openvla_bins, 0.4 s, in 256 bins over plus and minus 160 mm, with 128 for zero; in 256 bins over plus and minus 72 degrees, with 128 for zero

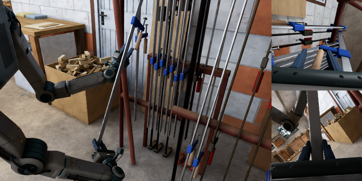R -193 259 1016, -49 -54 68, 66 28 69, 29. L -35 -256 1177, 51 -83 24, -37 -46 -81, 51. Camera 1406, 3 -89 -46

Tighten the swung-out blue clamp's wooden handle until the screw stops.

128 128 128 128 128 128 1 141 149 113 117 168 104 118
